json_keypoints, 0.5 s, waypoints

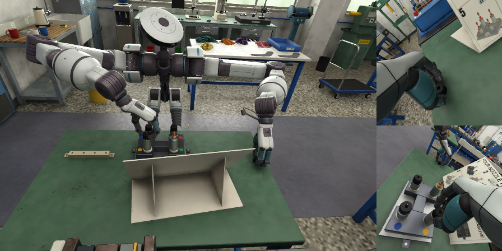R 694 -65 145, -1 -1 -100, 23 97 -1, 22, tips 21 37 152, 35 80 154, 9 80 154. L 726 455 26, 0 0 -100, -100 0 0, 39, tips 22 -28 153, 33 -87 155, 9 -88 155. Base. Camera 1422 32 717, -81 9 -58, 7 100 6
{"right": {"points": [695.1, -64.0, 265.2, 689.2, -85.5, 145.5, 698.8, -44.3, 145.0], "thumb": [21.2, 37.2, 152.4], "index": [34.6, 79.6, 154.0], "middle": [8.9, 80.1, 153.8]}, "left": {"points": [726.1, 455.4, 145.9, 696.7, 455.1, 25.9, 755.8, 455.3, 26.0], "thumb": [22.1, -28.3, 152.7], "index": [33.3, -87.5, 154.5], "middle": [8.9, -88.2, 154.8]}, "base": [0.0, 0.0, 0.000]}

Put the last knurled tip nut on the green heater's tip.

{"right": {"points": [692.5, -63.8, 265.4, 681.9, -72.9, 145.4, 702.9, -54.7, 145.3], "thumb": [23.6, 57.7, 146.1], "index": [32.5, 69.2, 151.0], "middle": [8.4, 70.1, 149.6]}, "left": {"points": [726.5, 455.5, 145.0, 697.1, 455.2, 25.0, 755.9, 455.4, 25.0], "thumb": [21.9, -28.2, 152.7], "middle": [8.2, -88.8, 154.1]}, "base": [-0.1, 0.1, 0.000]}
